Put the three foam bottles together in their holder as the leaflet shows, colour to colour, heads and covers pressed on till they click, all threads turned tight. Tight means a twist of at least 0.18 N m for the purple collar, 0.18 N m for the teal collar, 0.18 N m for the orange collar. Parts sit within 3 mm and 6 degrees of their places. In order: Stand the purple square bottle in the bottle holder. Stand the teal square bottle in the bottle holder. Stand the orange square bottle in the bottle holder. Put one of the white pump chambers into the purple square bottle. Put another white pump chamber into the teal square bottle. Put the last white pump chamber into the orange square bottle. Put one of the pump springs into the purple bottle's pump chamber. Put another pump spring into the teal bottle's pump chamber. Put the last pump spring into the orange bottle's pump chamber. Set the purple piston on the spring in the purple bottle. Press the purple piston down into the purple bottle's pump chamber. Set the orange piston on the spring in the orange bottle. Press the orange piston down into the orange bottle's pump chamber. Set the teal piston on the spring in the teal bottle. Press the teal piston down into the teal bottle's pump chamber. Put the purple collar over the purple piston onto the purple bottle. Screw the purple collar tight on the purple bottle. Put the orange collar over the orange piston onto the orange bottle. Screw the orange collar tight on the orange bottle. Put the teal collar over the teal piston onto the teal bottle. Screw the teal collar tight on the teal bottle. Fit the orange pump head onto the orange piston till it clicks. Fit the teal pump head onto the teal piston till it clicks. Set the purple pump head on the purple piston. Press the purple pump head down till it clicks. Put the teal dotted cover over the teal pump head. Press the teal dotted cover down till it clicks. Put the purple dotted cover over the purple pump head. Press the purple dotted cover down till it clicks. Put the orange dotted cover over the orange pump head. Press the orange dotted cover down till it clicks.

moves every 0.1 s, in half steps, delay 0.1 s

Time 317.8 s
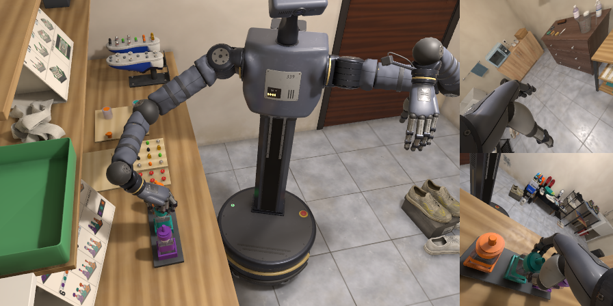C543 R444766468500600500600500506038t515520624i525573625m506573625r490540562l479540556e426718539 L624679466500600500515500599096t515512623i521394624m504394625r487393622l472396602e682677528

R499500502500582500500e465490577
R499500502500596500500t506541484m499479492r500501497l500501498
R500500500500600500500
R500500500500596500500t507541484r500501498l500501498
R502500501499588502500
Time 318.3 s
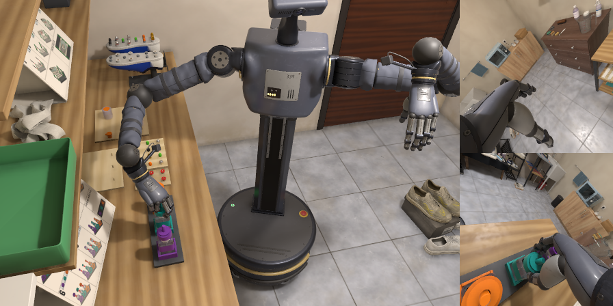C543 R444766468500600501571501430038t513520624i526572625m506573625r490541558l478541553e418715559 L624678466500600500515500599096t515512623i521394624m504394625r487393622l472396602e682677528

R502500501499580502500
R502500501498578499500t508541484i496478493r500501499l500501498e500506526
R500500500498580499500e514544517
R500500500500584500500e523562503
R500500500502592501500r500501499
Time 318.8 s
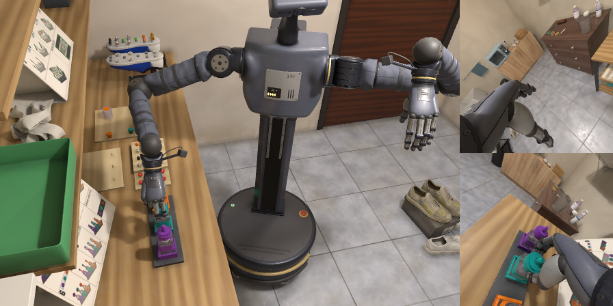C543 R444766468500600500503500400038t515520624i525573625m506573625r490542557l478542551e417714568 L624678466500600500515500599096t515512623i521394624m504394625r487393622l472396602e682677528

R498500499502594501500
R498500499500584500500
R500498500500566500500
R502498501502536501500
hold
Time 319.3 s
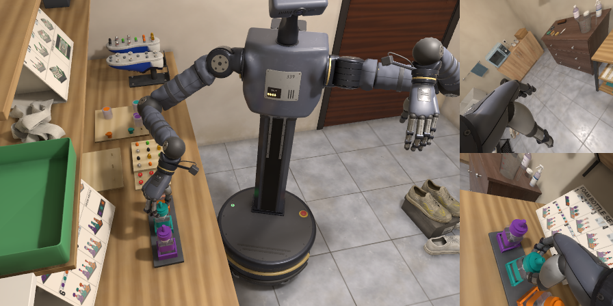C543 R444766468500600499436499423038t515520624i525573625m506573625r490543556l478542550e425730561 L624679466500600500515500599096t515512623i521394624m504394625r487393622l472396602e682677528

hold
hold
R500502500501532498500
R500500500501558498500
R503500500502542501500
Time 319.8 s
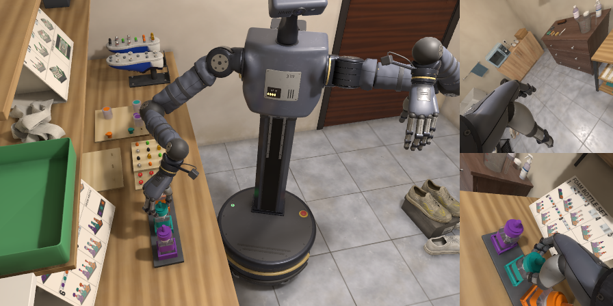C543 R444766468500600500424500435038t515520624i525573625m506573625r490543556l478542550e427732558 L624678466500600500515500599096t515512623i521394624m504394625r487393622l472396602e682677528

hold
hold
Rt509542484m500480493
hold
hold
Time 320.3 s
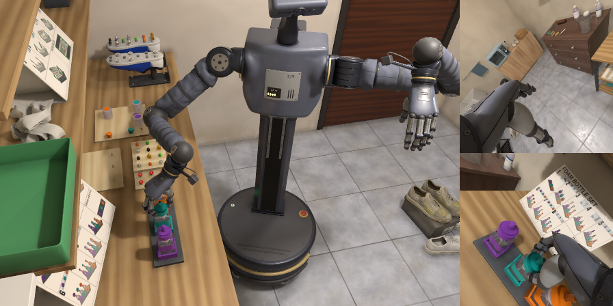C543 R444766468499600500417499444038t513520624i525572625m506573625r490543556l478542550e431736554 L624678466500600500515500599096t515512623i521394624m504394625r487393622l472396602e682677528

R502500501501532498500
R502500501501558498500
R503500500500544500500t510542483i496477493
hold
Rt516541484m498478492
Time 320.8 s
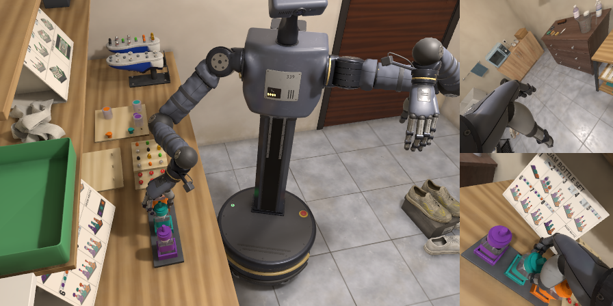C543 R444766468500600500405500469037t509520624i525572625m507574625r490543556l478542550e436739547 L624679465500600500515500599096t515512623i521394624m504394625r487393622l472396602e682677528

R500500503
hold
R502500501501506498500t516542483i495477493
R502500501501520498500
R502500501500530500500e500488474
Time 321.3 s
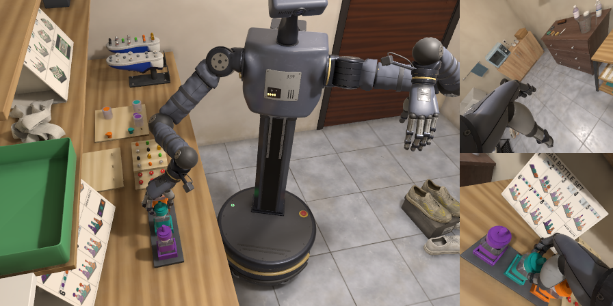C543 R444766468500600500404500471038t512520624i525572625m506574625r490543556l478542550e436739547 L624679466500600500515500599096t515512623i521394624m504394625r487393622l472396602e682677528

R500500503500524500500
Re496490492
hold
Rt516542483
Rt513533489i497483495m500483494
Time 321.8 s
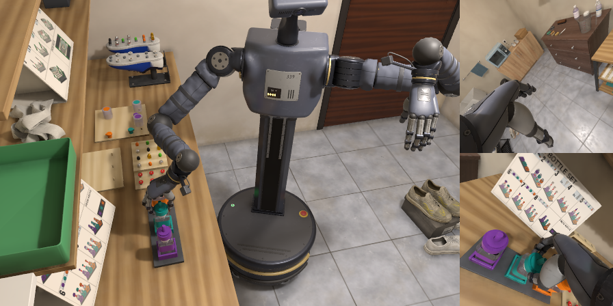C543 R444766468500600500402500482038t512520624i524572625m506574625r490543556l478542550e436737544 L624679466500600500515500599096t515512623i521394624m504394625r487393622l472396602e682677528

Rt505512498i499494499m500494499
R500500503t500499500i500501500m500501500
Rt500498500i500502500m499502500
Rt501497500i499503500m499503500
Rt501497500i499504500m500504500
Rt503489500i499511500m500509500r500500503l500498504
Rt503492500i500509500m501506500r500499504l500499503
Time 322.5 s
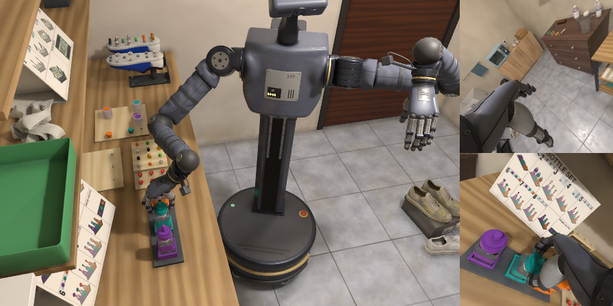C543 R444766468500600500401500484046t511516624i524576625m505578626r490543556l478542550e436737544 L624679466500600500515500599096t515512623i521394624m504394625r487393622l472396602e682677528

Rt503496500i500504500m501502500r500498507l501498506
Rr500499504l501499503
R500496500t501502500r500500504l500500502e494494498
R501482498r500500502l500500502e472460490
R499466502498500499500e458436488
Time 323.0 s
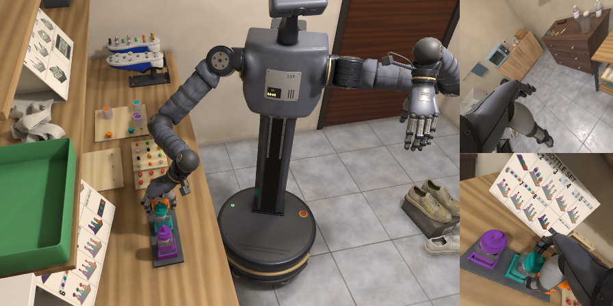C543 R444766468500600500401500484058t515510624i524583625m506583626r490541563l478540556e436737543 L624679466500600500515500599096t515512623i521394624m504394625r487393622l472396602e682677528

R492458509495498493500r500500502e462450508
R488462518491496485500r500500502l500500502e467472530
R479470529488494477500
R471478538483490473500r500499501
R467484546481486469500l501500501
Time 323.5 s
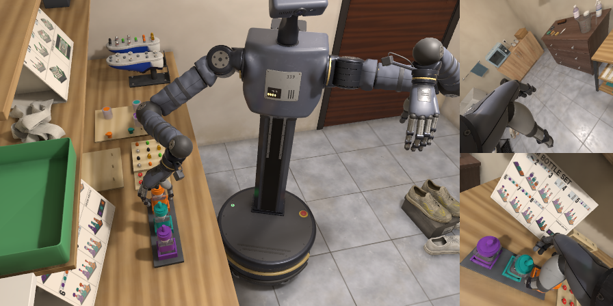C543 R442757471510599494402509481057t515511624i524583625m506583626r490541566l478539559e425725549 L625679466500600500515500599096t515512623i521394624m504394625r487393622l472396602e682677528

R466486547483486470500
R469490544486486476500
R473494540490486481500
R475496536493486484500
R479496532494486485500e485306534
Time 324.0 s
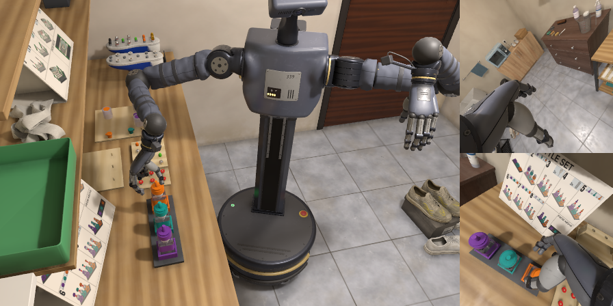C543 R434754483535592483410528466057t515511624i524583625m506583626r490540566l479539560e414706577 L624678466500600500515500599096t515512623i521394624m504394625r487393622l472396602e682677528

R481498529496488489500e502308507
R479500529498490490500
R477502531499490492500
R475500531498490493500
R468506549499486494500
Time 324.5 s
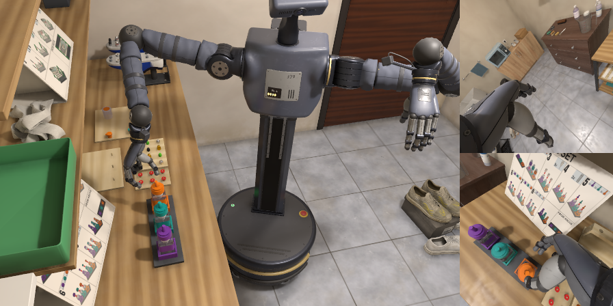C543 R429753491546587485418536455057t515511624i524583625m506583626r490540566l479539560e414666582 L625679466500600500515500599096t515512623i521394624m504394625r487393622l472396602e682677528

R454512571504478495500
R445516582506476502500
R446520585508476509500
R448524584510476513500
R450526583509476518500
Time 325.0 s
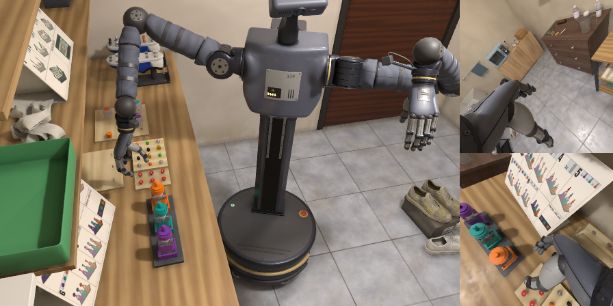C543 R417757511548588497428538442057t515511624i524583625m506583626r490540566l479539560e419654588 L624679466500600500515500599096t515512623i521394624m504394625r487393622l472396602e682677528

R448526584509474523500
R450526586508474525500
R451526584505474525500
R453526585502474525500
R455524580500474526500
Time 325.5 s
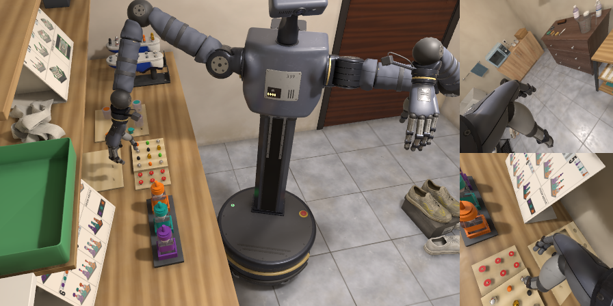C543 R403764535528595512436528428057t515511624i524583625m506583626r490540566l479539560e423650594 L624679466500600500515500599096t515512623i521394624m504394625r487393622l472396602e682677528

R459520572498476522500e507506532
R461516566496478517500e511532574
R467512556497482513500e514550592
R473510548498484509500e520554592
R477508541496484507500e522554577
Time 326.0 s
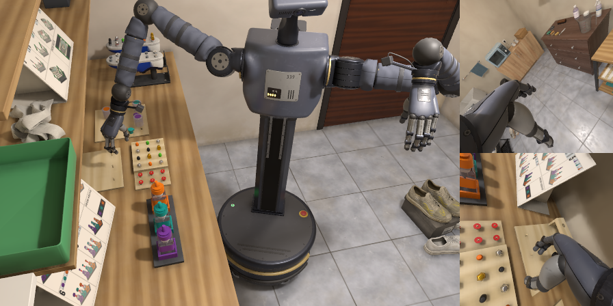C543 R391769554507599514449515416057t515511624i524583625m506583626r490540566l479539560e426655608 L624679466500600500515500599096t515512623i521394624m504394625r487393622l472396602e682677528

R479508537496484507500e523552566
R473508545496484507500e531560570
R467510556495480506500e538574573
R463512563492476506500e542586568
R457512574489472504500e542598556 Le502500501
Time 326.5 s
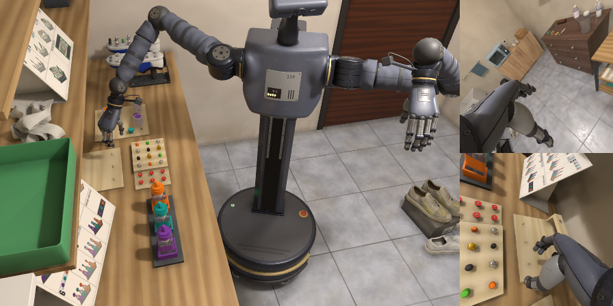C543 R384772565500599511460510409057t515511624i524583625m506583626r490540566l479539560e434672628 L624679466500600500515500599096t515512623i521394624m504394625r487393622l472396602e682677528

R450514583489466501500
R447516586488464498500
R450516583490466497500
R459518565494474495500
R473520542497482495500
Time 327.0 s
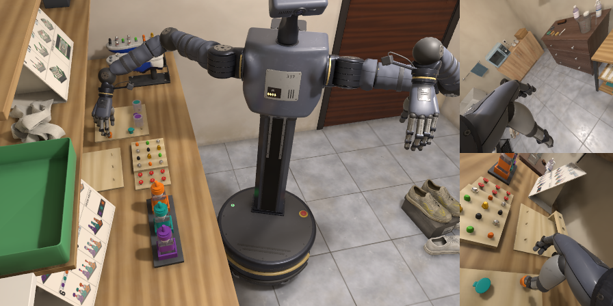C543 R370776588497600498490498400057t515511624i524583625m506583626r490540566l479539560e439698635 L624679466500600500515500599096t515512623i521394624m504394625r487393622l472396602e682677528

R487512523
R496504507500498500500
hold
hold
R500512500t500502500i500498500m500498500
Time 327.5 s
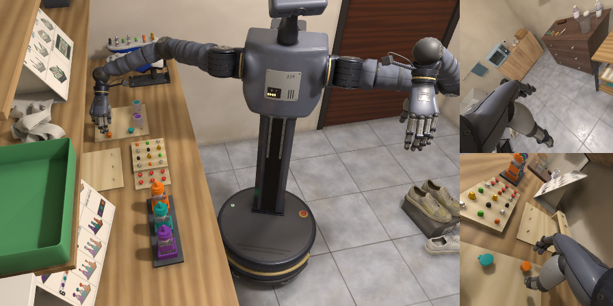C543 R367779594500600496499496400057t515511624i524583625m506583626r490540566l479539560e436703630 L624679466500600500515500599096t515512623i521394624m504394625r487393622l472396602e682677528

R501524498t500510500i500490500m500490500
R501530498t500506500i500497500m500497499l500500499
R500530500t501519497i499491499m500491498r500500498l500500498
R500526500t500503500i500496500m500496500r499500500l500499500
R500518500i500498500m500499500
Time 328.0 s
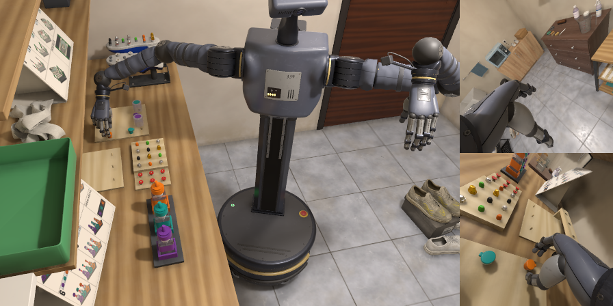C543 R367785594500600496498496400041t515520624i524577625m506576625r490540566l479539559e435707628 L624678466500600500515500599096t515512623i521394624m504394625r487393622l472396602e682677528

R500510500t501512498i500492499m500493499r500501499l500500499
Rt500498500i500499500m500500501r500501500l500501500
Rt501511498i499494499m500494499r500500499l500501499
Rt499492502i500503501m500503501r500500501l500500501
Rt499494501m500502500
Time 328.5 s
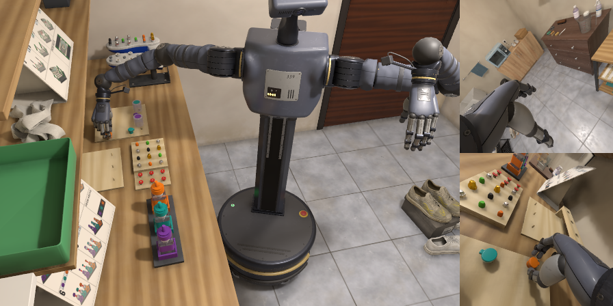C543 R367788594500600496498496400028t516527623i523570625m506571625r490541565l479540559e435709627 L624679466500600500515500599096t515512623i521394624m504394625r487393622l472396602e682677528

Rr500500501
hold
hold
hold
Rt500505500i500495500m500496500
Ri500494500
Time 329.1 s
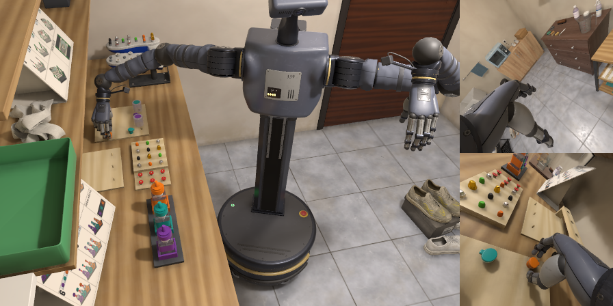C543 R367788594500600496498496400036t515521624i523572626m506572625r490540566l478539560e435709627 L624679466500600500515500599096t515512623i521394624m504394625r487393622l472396602e682677528

Rt500505500i500494500m500495500
Rt500504500i500494500m500495500
Rt500504500i500494500m500495500
Rt500504500i500494499m500495500
Rt500504500i500493499m500495500
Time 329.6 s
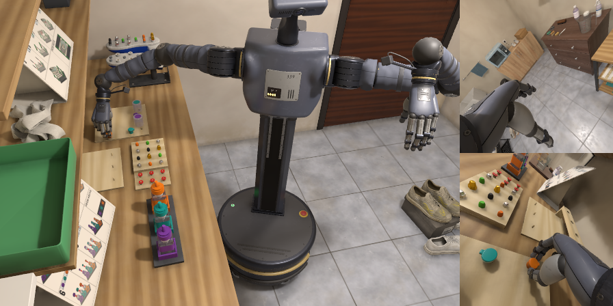C543 R367788594500600496498496400020t515528624i524562626m506564625r490540566l478539560e435709627 L624679466500600500515500599096t515512623i521394624m504394625r487393622l472396602e682677528

Rt500499500i500499499m500495500
Rt501502500i500499500m500499500
Rt501510498i499497499m500498499r500500499l501500499
Rt502516495i499494498m499496497r500500497l501500497
Rt501514496
